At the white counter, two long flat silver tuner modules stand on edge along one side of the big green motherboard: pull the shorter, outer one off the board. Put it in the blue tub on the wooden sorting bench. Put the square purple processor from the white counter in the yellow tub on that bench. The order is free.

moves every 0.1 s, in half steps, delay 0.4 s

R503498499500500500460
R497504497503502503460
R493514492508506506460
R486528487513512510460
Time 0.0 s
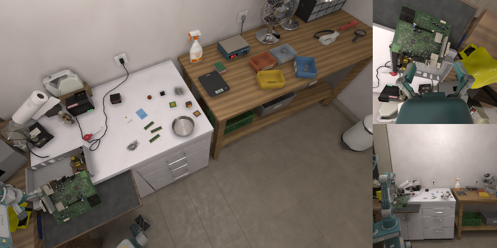C559 R312719284501600500432500427070

R479540484518516514468
R476548480521518516500
R474550480523520517500
R472550479525520518500
R472552479524520520500
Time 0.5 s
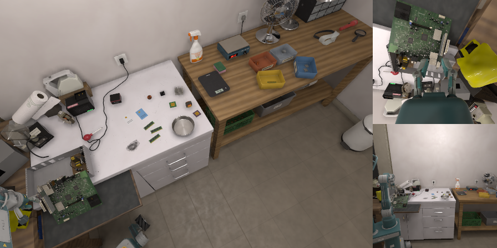C559 R309725283495600507427501432020

R473554481522520519500
R472556485523520517500
R472560498519516515500
R473564516513508510500
R480558526505504504500
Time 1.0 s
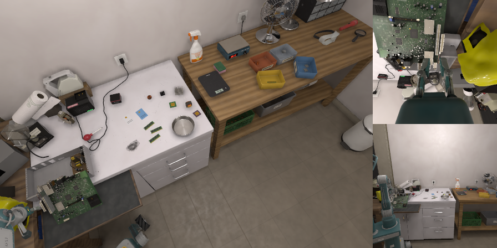C559 R301740277483593531415502447019

R486542527501502503500
R494522519
hold
hold
hold
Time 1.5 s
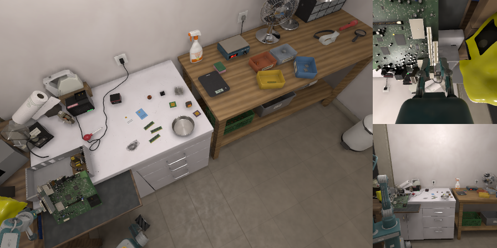C559 R294757280478587544410500456019

hold
R502498501
R501500503
R496512509501502498500
R492522518
R491526520
R494522517
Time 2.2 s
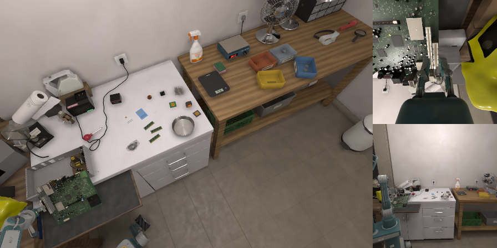C559 R293759281478587544410500456019

R501514513
R505506509
R503506508500500500481
hold
hold
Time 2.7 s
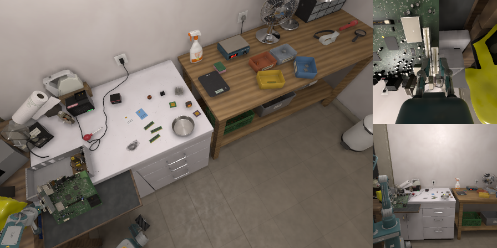C559 R291765285479587545410501457019

hold
hold
hold
R505508509497498501500
R505508509496496505500
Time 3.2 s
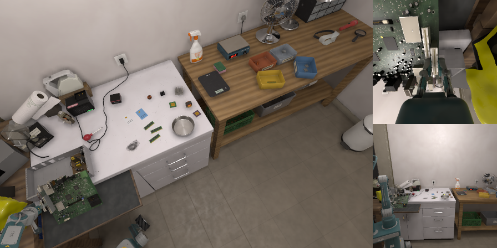C559 R291765286479587546409501457011

R507506510495494506500
R507506508493490510500
R507506508492490512500
R504508506492490512500
R504506506495490511500
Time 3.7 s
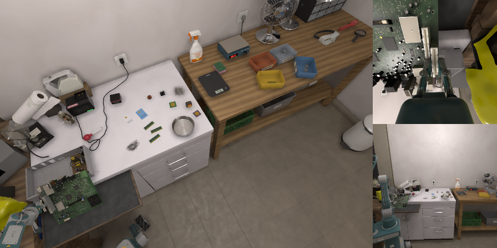C559 R291765286477587544410499456011

R504496500
R506488492
R504486491
hold
hold
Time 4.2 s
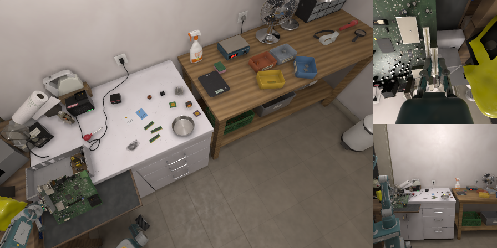C559 R292764286466586538415488449011

hold
hold
hold
R504494500
hold
hold
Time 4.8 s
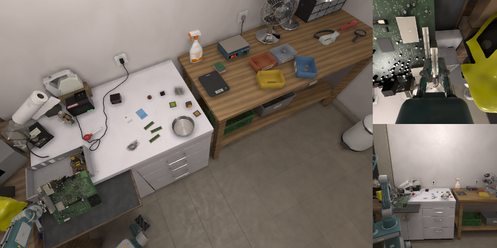C559 R292763285464586537415487448011

R503496499
hold
R503492497
R505478489
R507460479498500499500
R512438473495502498500
R518420471491504496500
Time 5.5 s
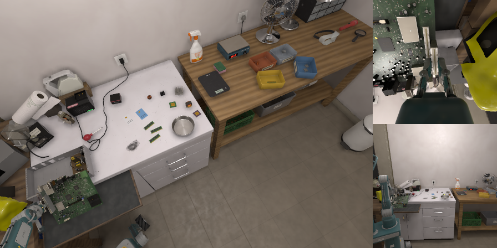C559 R292762285465586537415487448011

R520408470490506493500
R520400470490506493500
R527398479486506492500
R535402496483508490500
R543422530481510489500
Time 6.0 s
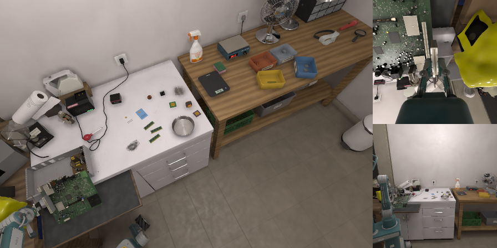C559 R295747278467588534414487451011

R550446564479510488500
R552474585480510487500
R550494593482508487500
R549504596483508490500
R550506599484510491500
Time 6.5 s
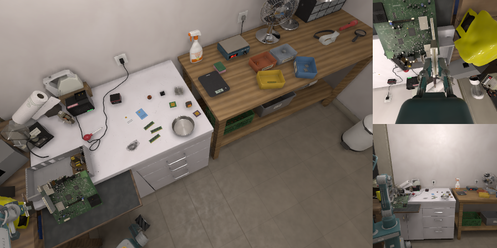C559 R304723279477595522409488459011

R549504596485508489500
R549504596483508488500
R549504596483508488500
R548504594484508491500
R545504586486508492500
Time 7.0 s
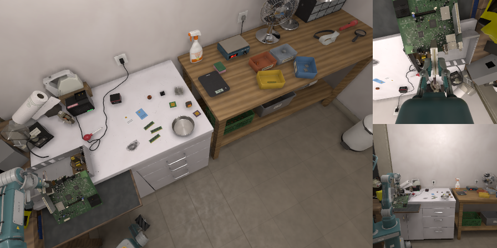C559 R318723305489599506405491469011

R540504577486508492500
R532502560490506493500
R522500543494504495500
R511496520
hold
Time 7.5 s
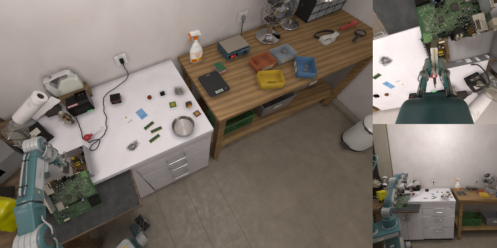C559 R330724330498600491403496477011

hold
hold
hold
hold
hold
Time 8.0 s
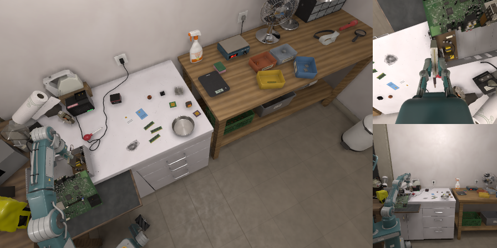C559 R334725339501599486402498480011

R500498496
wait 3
B500499500
B499494499
R501496498 B498488498
B496481498
B495475497
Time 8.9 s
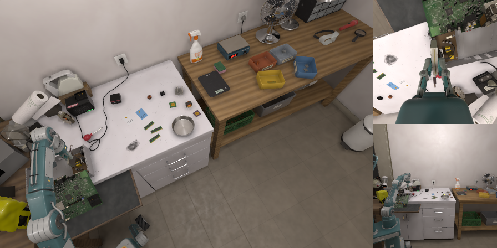C559 R334725338501599486402498480011

B494469496
B494463495
B493458494
B492454493
B490450493
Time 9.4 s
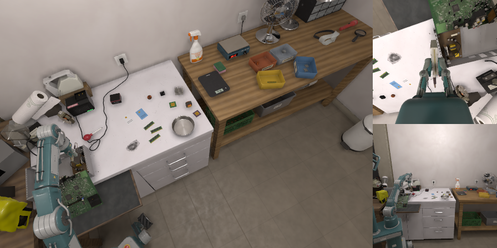C559 R341725343501599487402498480011

B489446493
B489442492
B489438491
B488435491
B487433490
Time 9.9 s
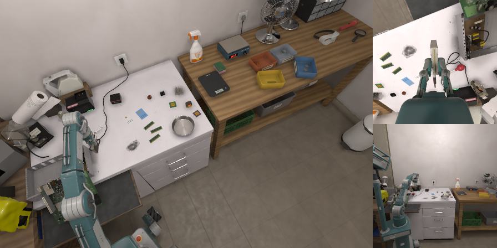C559 R364725358500599486401498483011

B487432490
B487430490
B487429490
B487430490
B487431491
